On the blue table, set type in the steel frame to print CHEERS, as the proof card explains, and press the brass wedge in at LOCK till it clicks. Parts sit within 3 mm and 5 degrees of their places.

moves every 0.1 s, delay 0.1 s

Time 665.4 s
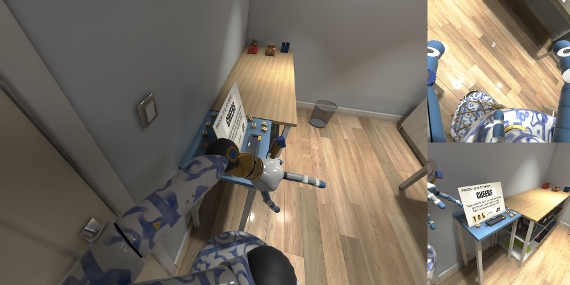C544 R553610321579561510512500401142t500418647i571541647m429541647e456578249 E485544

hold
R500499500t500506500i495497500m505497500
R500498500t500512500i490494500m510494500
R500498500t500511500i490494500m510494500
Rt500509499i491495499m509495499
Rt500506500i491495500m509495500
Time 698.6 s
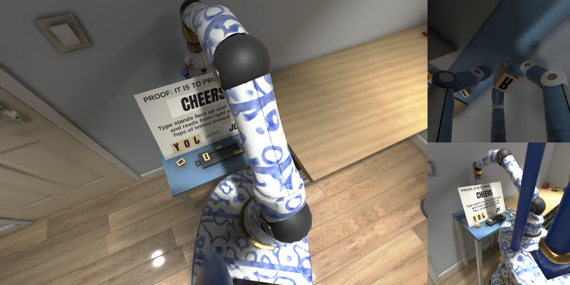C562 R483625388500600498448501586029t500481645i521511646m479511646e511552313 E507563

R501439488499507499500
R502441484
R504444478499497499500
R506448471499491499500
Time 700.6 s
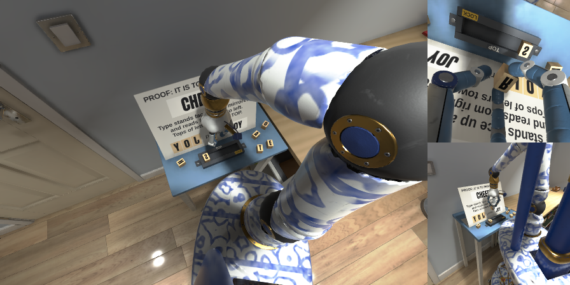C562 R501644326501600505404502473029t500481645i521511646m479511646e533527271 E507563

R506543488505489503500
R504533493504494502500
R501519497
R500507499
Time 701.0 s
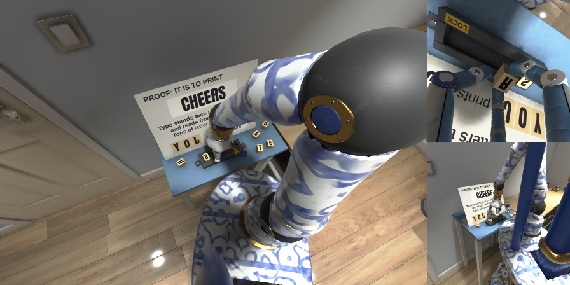C562 R503659323497599510407501463029t500481645i521511646m479511646e530529277 E507563

R500501500500500500500
hold
hold
hold
R495502498500499501500
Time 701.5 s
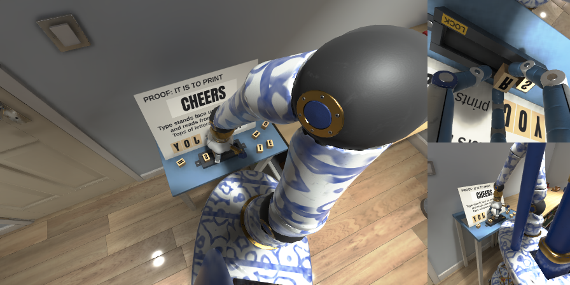C562 R503659323497599510407501462029t500481645i521511646m479511646e529529278 E507563

R490504497501498502500
R491505497501498502500
R494505498501498502500
R497505499
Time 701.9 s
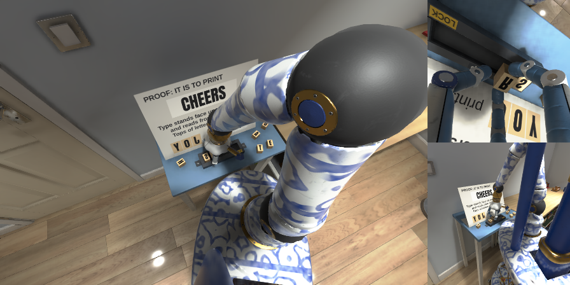C562 R499661322494599511409499460029t500481645i521511646m479511646e528530279 E507563

R499504499
R500503498
R501502497499500500500
R500501498497500499500e496501501
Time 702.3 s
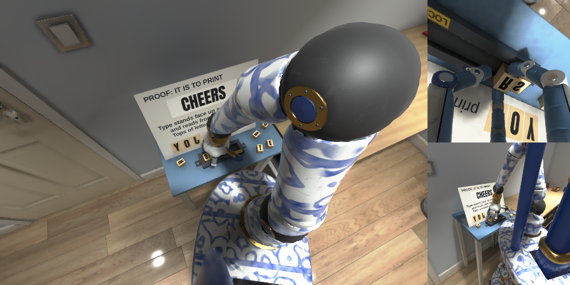C562 R499662321494599511409498459029t500481645i521511646m479511646e527530280 E507563

R499501500496500499500
R498502501494500498500
R498503502493500497500
R498503502495500498500
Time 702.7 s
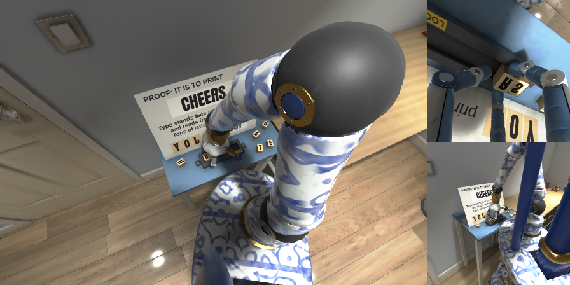C562 R499663321496600503408498460029t500481645i521511646m478510646e524531284 E507563

R498502501497500499500
R499502500
R499502501
hold
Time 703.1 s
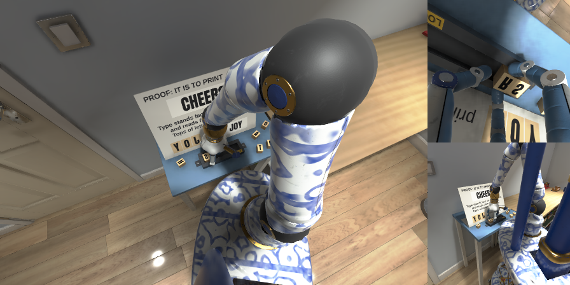C562 R498664321498600499408498460029t500481645i521511646m479510646e523532286 E507563

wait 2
Rt500498500i497500499m503500499
Rt500493501i502503500m498503500
Rt500488502i506505501m494506501
Rt500488501i508506501m492506501
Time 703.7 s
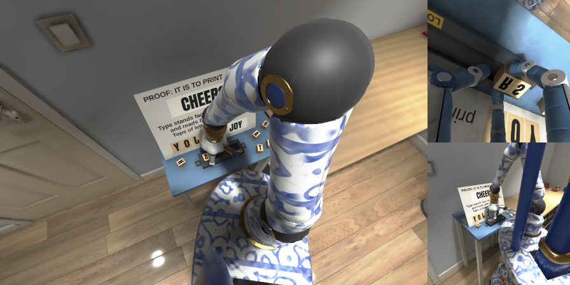C562 R498664321498600499408498460040t500472647i524514646m476514646e523532286 E507563

hold
hold
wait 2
Ri501501500
R500499499
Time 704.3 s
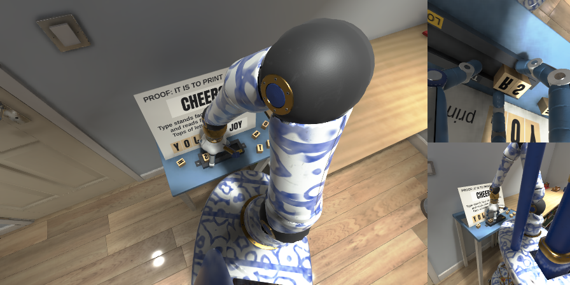C562 R498664321498600499408498460051t500466646i529517647m471517647e523532286 E507563

R500497499i501501500
R500495500
R500491500
R500486500i499500500
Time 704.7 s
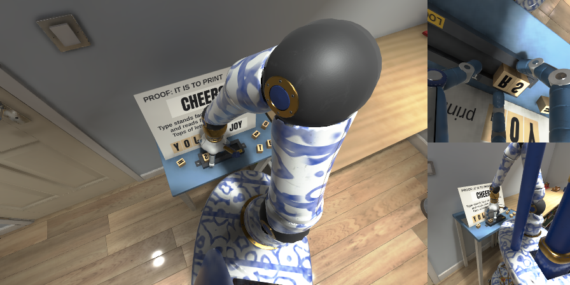C562 R498661321498600500408498460052t500466646i530517647m471517647e524531284 E507563

R500479501499502499500
R501472504499505499500
R502463508499510498500
R503456514498516497500
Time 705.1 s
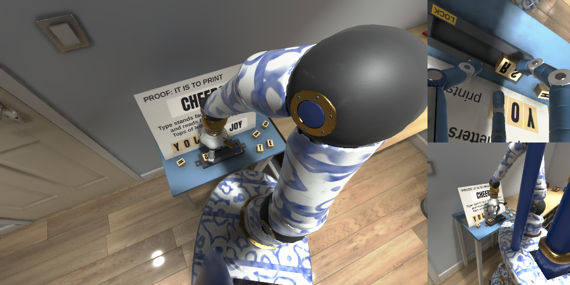C562 R498650323499600499406499467052t500466646i529517647m470517647e530529276 E507563

R504451518497522496500
R505452520498525495500
R506452522499526495500
R507453523500527495500
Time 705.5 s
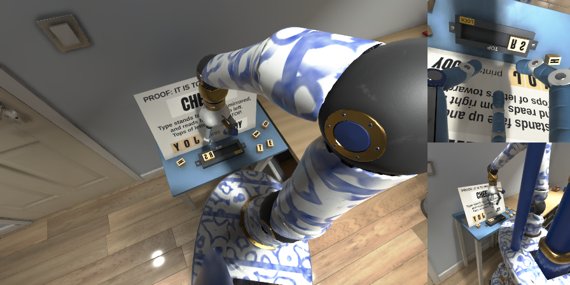C562 R500629331504600496400504502052t500466646i529517647m470517647e534528272 E507563

R507455523501528496500
R507456524502528497500
R508457526503527498500
R509459528504527499500
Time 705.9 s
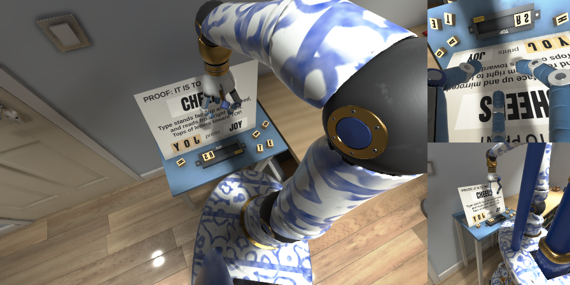C562 R504607343507600497412507546052t500466646i529517647m470517647e534528272 E507563

R510462531504528500500
R510465535505527501500
R509470540505526502500
R510475545505527504500
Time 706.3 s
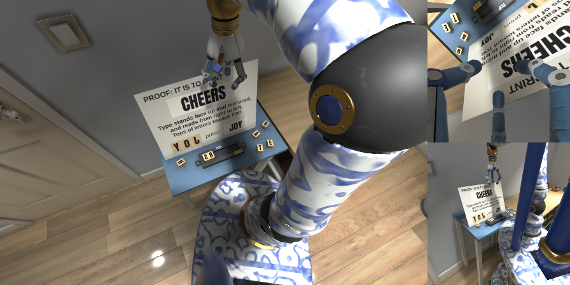C562 R507592359504600501437502578052t500466646i529517647m470517647e532529279 E507563

R511484549505525507500
R511492553505523508500e490513536
R512502555504520510500e491517541
R512514556502516511500e497521544
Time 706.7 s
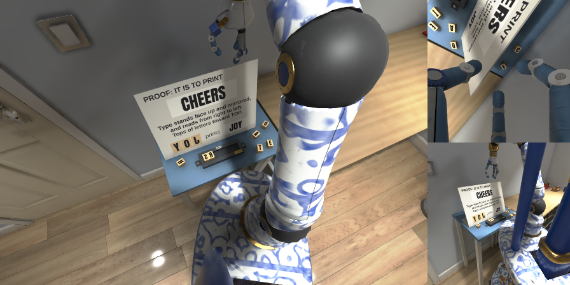C562 R511589379494600505462493592052t500466646i529517647m470517647e528535295 E507563

R514525553501513512500e505524545
R515535548501509513500e510525541
R516543542501505514500
R518548535501502514500
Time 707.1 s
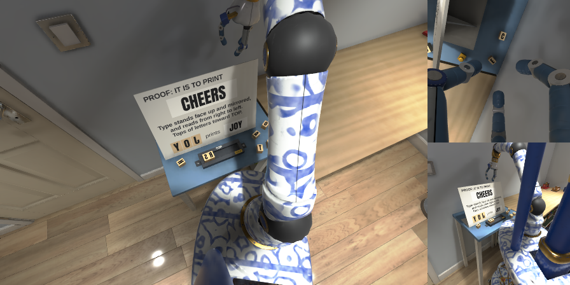C562 R517603399476597506478488597052t500466646i529517647m470517647e531546314 E507563

R519553528502499515500
R520556522502496515500
R520558516503494514500
R519559512505493514500
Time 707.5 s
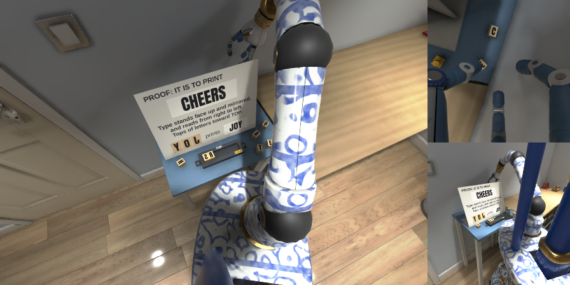C562 R525629409454588506475481595052t500466646i529517647m470517647e542557325 E507563

R517558508505493513500
R513556506505493512500
R508550503504494509500
R502537502503497505500
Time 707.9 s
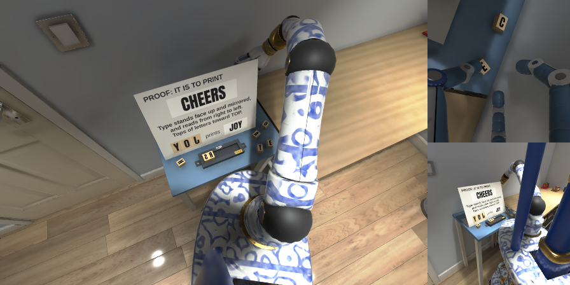C562 R529648412441580506471471591052t500466646i529517647m470517647e552569333 E507563

R499522500502499502500
R499510500
hold
hold
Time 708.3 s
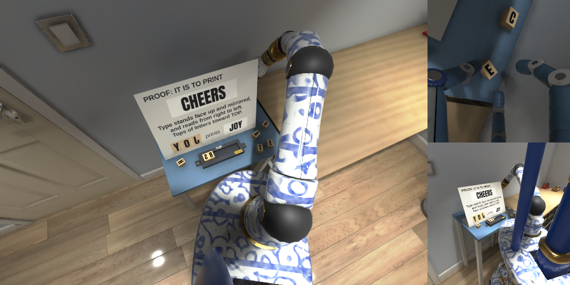C562 R528654412439579507470469590052t500466646i529517647m470517647e553572334 E507563

R497505501
R493511503
R491516504500501501500e494509506
R491517503t500502500i498498500m503499500
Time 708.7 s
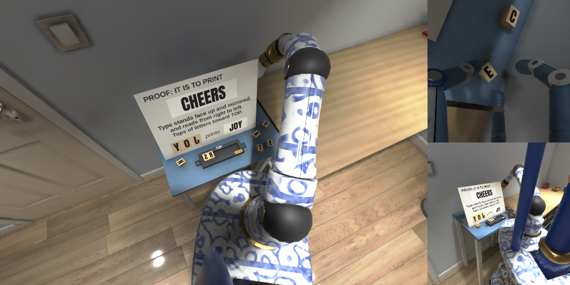C562 R526659413439579507471469591052t500466646i529517647m470517647e552574336 E507563

R493516501t500503500i496497499m505498499
R495513500t500502500i498499500m502499500
R497508500t500506500i495497500m504497500
R498505500t500505500m504498500
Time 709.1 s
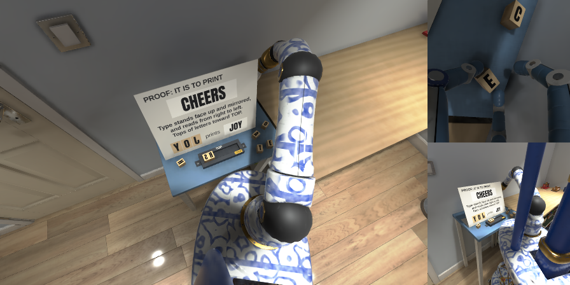C562 R523664413439579507472469591045t500470646i526515647m474515647e551577337 E507563

Rt500505500i496498500m504498500
R500501500t500505500i496497500m504498500
Ri496498500m504498500
Rt500502499i497498499m503498499
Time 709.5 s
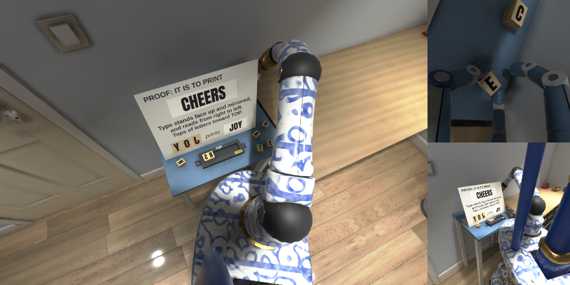C562 R523665414439579508472469591034t500476647i521512647m478513647e551578337 E507563

Rt500502499i497498498m504497498
Rt500504499i496498499m505496498
R500499500
R500497500i498499500m503496499
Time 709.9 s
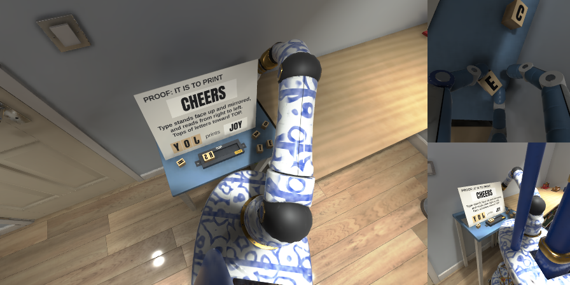C562 R523665414439579508472469591029t500476647i517510645m480513646e551578337 E507563

R500495500
R500492500
R500487500
R499477499499501499500
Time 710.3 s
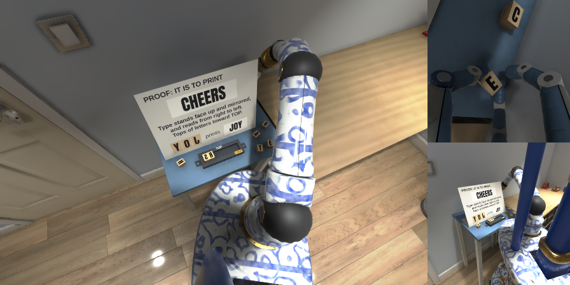C562 R523661414439579508472469591029t500476647i517510645m479513647e551576336 E507563

R498467497498502498500
R494454494497504496500
R491445492496506494500
R490441488494508492500
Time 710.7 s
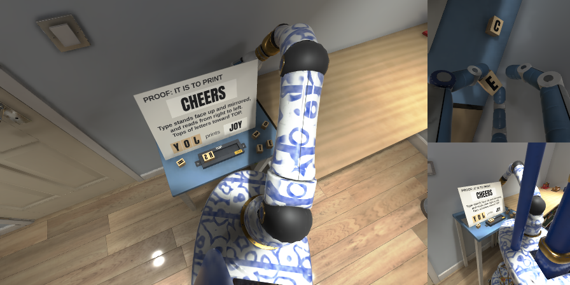C562 R521643411444582508476475594029t500476647i517510645m479513647e546564330 E507563

R489440486494509492500
R488441484494508492500
R488440482494507492500
R488441478495506492500
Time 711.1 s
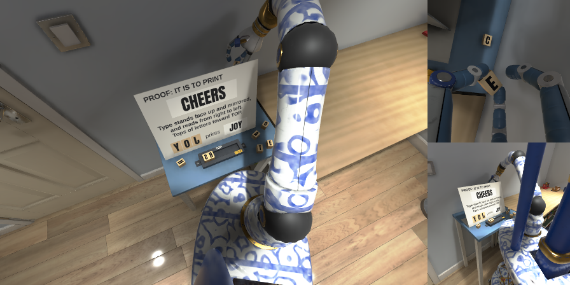C562 R516614403457590507486486598029t500476647i517510645m479513647e539551319 E507563

R489444474496505492500m503494499
R490447468496503492500
R490452462496501493500
R491461455497498495500
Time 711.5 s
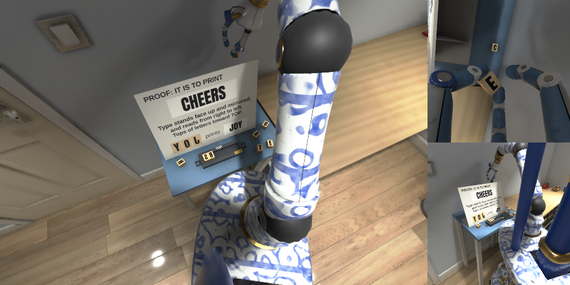C562 R513595391467594504489491599029t500476647i517510645m479513647e534540306 E507563

R492471450498495497500
R493486448498491499500
R494501450497488501500
R494517452498485504500
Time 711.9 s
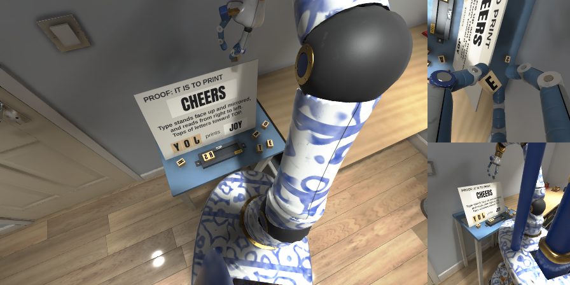C562 R510588369468595499477493597029t500476647i517510645m479512647e535531288 E507563

R494529451499483506500
R494538454500483507500
R494544460501483508500
R494549465502484509500
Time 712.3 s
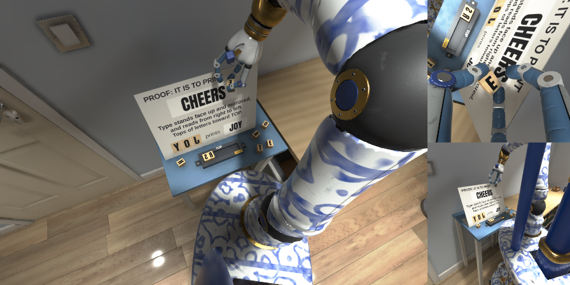C562 R507606347458590491453487587029t500476647i517510645m479512647e538528275 E507563

R495551466503485509500
R496551468504485509500
R496552470505486509500
R496554471506487509500
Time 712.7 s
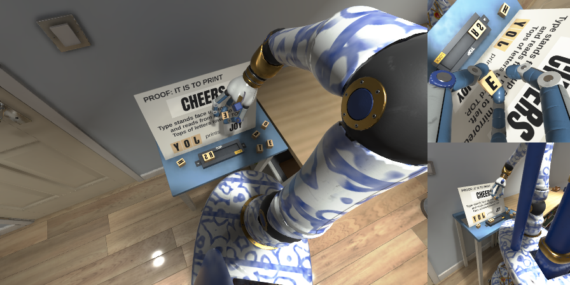C562 R504626335449585487440475576029t500476647i517510645m479512647e539528275 E507563

R497553473507488508500
R498553475507489507500e494508529
R498550480506492506500
R499539487504495504500
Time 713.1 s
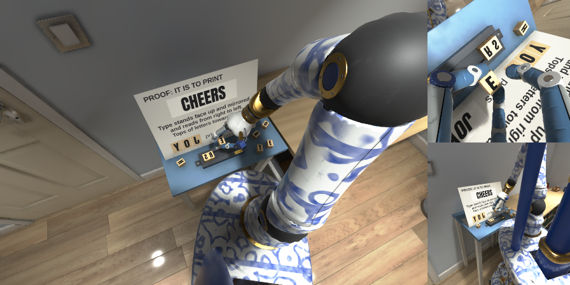C562 R503649324441580487433461563029t500476647i517510645m478512647e537531288 E507563

R500527493502497501500
R500514497
R500505499
hold
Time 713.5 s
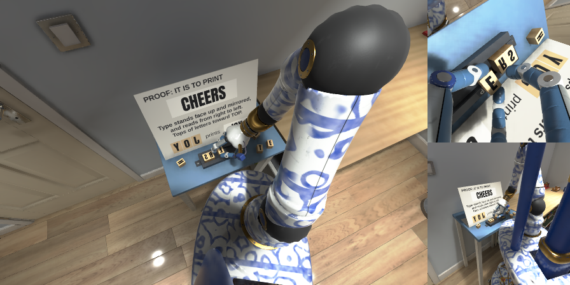C562 R503657322441579486432459561029t500476647i517510645m479512647e537534295 E507563

hold
hold
hold
R495501499500499501500
R491503498
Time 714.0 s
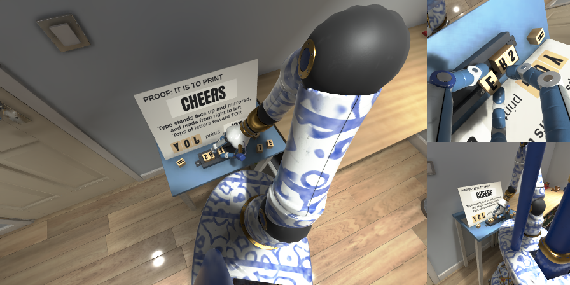C562 R501657322440579486432459560029t500476647i517510645m479512647e536534295 E507563

R492504499501499501500
R496504499501499501500
R498504499
R499504500m505496498
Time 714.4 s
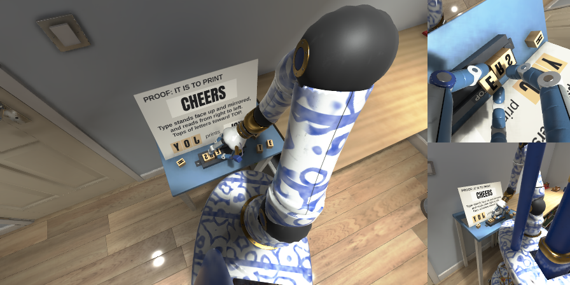C562 R500659322440578486431458559029t500476647i517510645m479512647e536535297 E507563

R500503499
R500502497
R500501498498500499500
R499501500495500498500
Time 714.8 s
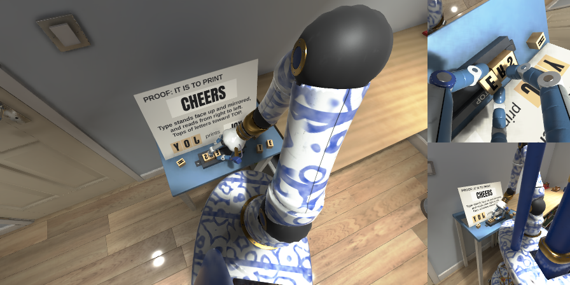C562 R500660321440579484431460560029t500476647i517510645m479513647e535536298 E507563

R498502502494500497500
R497503502494500497500m503494498
R498503502495500498500
R498502502497500499500
